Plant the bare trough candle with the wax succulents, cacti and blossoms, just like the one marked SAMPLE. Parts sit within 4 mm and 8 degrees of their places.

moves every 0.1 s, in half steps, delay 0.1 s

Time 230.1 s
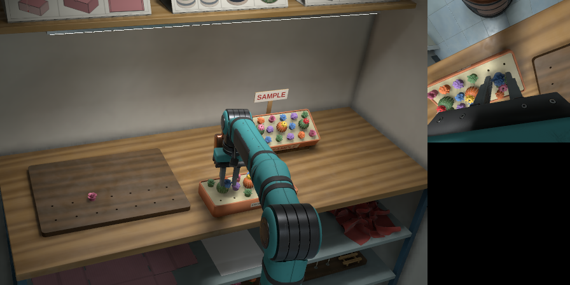C533 R538769615499600499403499477030

R529542507
R508528502
hold
hold
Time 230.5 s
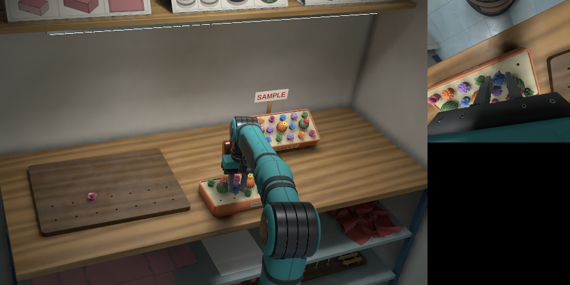C533 R543776616500600500403500477030

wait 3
R499498498
R497500497
hold
hold
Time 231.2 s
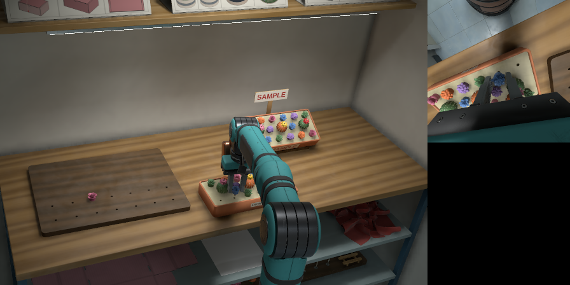C533 R543776616500600500403500477030

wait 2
R500502500
R500506500
R500510500
R500512500
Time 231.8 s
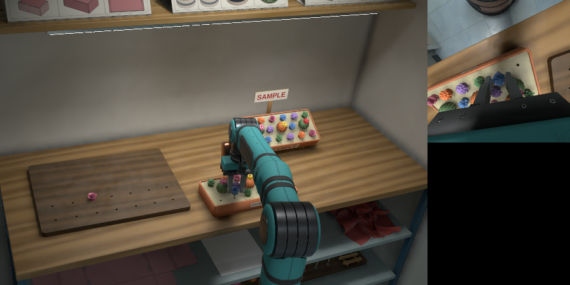C533 R543777616500600500403500477030

R500512498
R500512498
R500512498
R499512498
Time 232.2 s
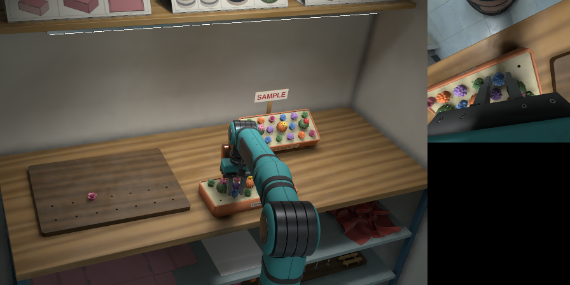C533 R543779616500600500403500477030

R499512498
hold
R500504498
hold
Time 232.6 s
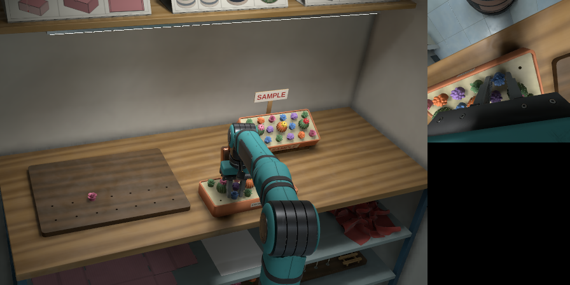C533 R543782616500600500403500477030

hold
R500500498500500500508
hold
hold
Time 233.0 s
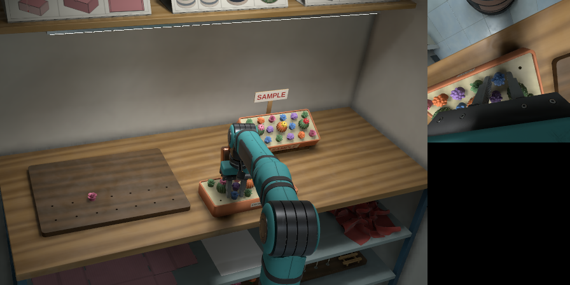C533 R543782616500600500403500477038

hold
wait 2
R500476498
R499452498
R492416498
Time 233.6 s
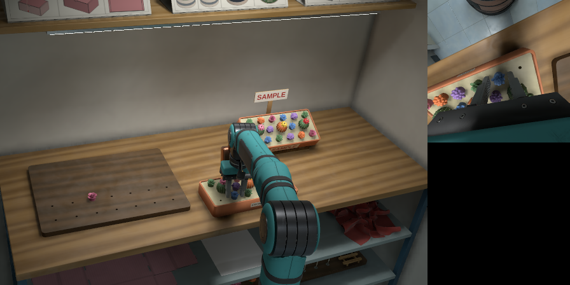C533 R543780616500600500403500477038

R480398497500500500505
R444408495
R407436492
R377470489
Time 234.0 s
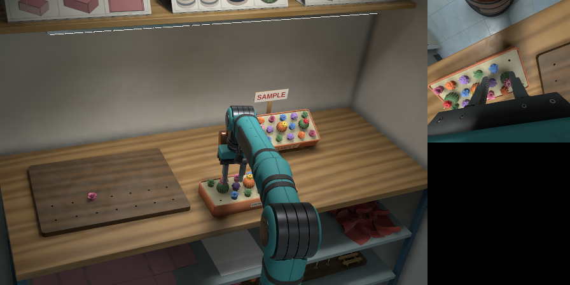C533 R537765616500600500403500477043

R367494489
R363508488
R361512488
R361516488
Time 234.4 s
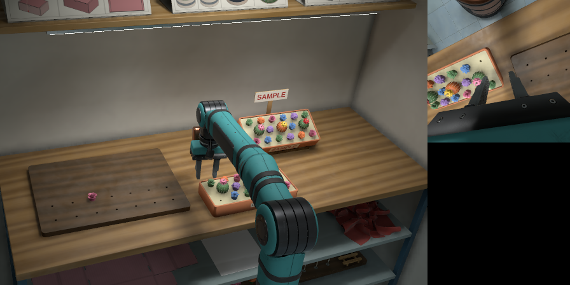C533 R515764615501600500403501477043

R361516490
R363518490
R363516490
R363518488
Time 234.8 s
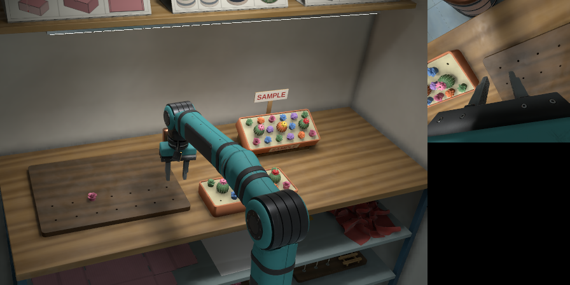C533 R490766613501600500403501477043

R361516488
R363516488
R363516488
R363516490
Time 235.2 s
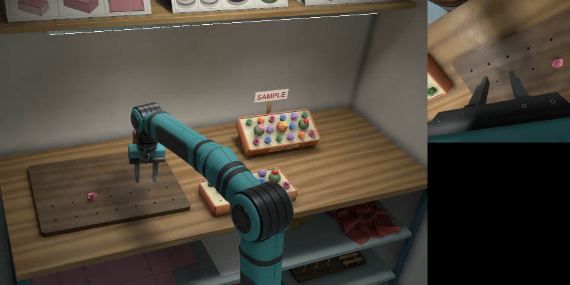C533 R466770611501600500403501477043

R363516490
R365516490
R369516489
R383522491
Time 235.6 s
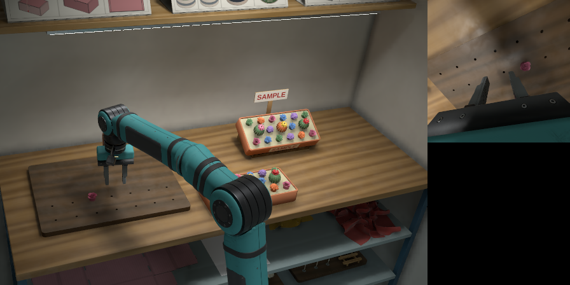C533 R442773610501600500403501477043

R403530491
R440536494
R474536496
R495526497
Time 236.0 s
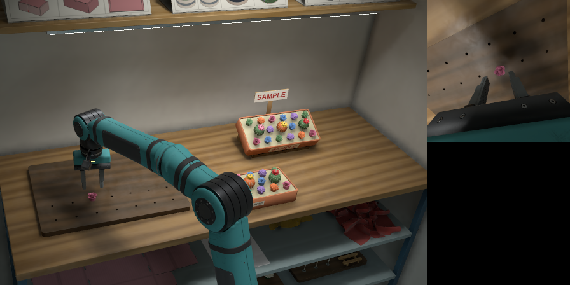C533 R426778609501600500403501477043

hold
hold
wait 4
R504496499
hold
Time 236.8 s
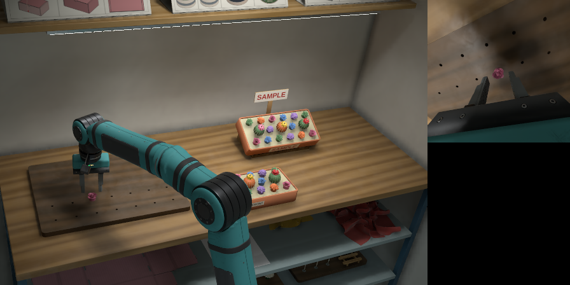C533 R426781608500600500403500477043

R504496499
hold
hold
R502508499
R502518499
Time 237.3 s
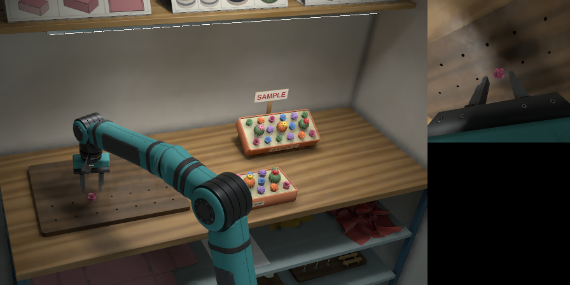C533 R426781608500600500403500477043

R502528499
R502532499500500500497
R502528499
R502520499502500500497
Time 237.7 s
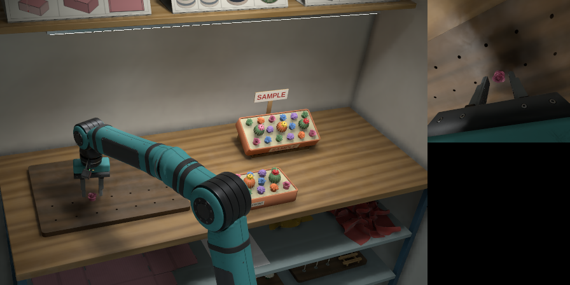C533 R427786608500600499403500477040

R502510499502500500497
R502502499500500500497
R502498499500500500497
R502498500500500500497
